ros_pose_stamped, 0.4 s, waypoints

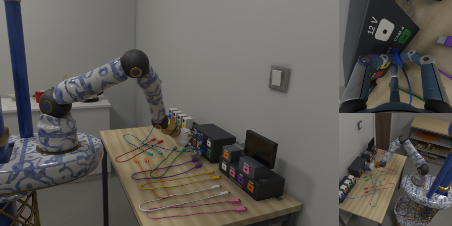R 663 -22 44, 79 -1 -61, -61 -2 -79, 23, tips 0 -14 143, 19 10 145, -21 8 145. Base. Camera 59 -1050 547, 38 88 -27, 92 -39 4
pose: {position: {x: 0.6633, y: -0.0223, z: 0.0445}, orientation: {x: -0.640, y: 0.630, z: -0.318, w: 0.304}}
gripper: {position: 0.0229}
thumb: {thumb_x: 0.0000, thumb_y: -0.0143, thumb_z: 0.1426}
index: {index_x: 0.0194, index_y: 0.0102, index_z: 0.1448}
middle: {middle_x: -0.0205, middle_y: 0.0081, middle_z: 0.1455}
base: {forward: 0.0000, left: 0.0000, turn_left: 0.000}

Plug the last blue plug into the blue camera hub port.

pose: {position: {x: 0.6353, y: -0.0237, z: 0.0456}, orientation: {x: -0.614, y: 0.615, z: -0.356, w: 0.344}}
gripper: {position: 0.0332}
thumb: {thumb_x: 0.0000, thumb_y: -0.0243, thumb_z: 0.1466}
index: {index_x: 0.0214, index_y: 0.0122, index_z: 0.1468}
middle: {middle_x: -0.0222, middle_y: 0.0120, middle_z: 0.1460}
base: {forward: -0.0002, left: 0.0000, turn_left: 0.000}
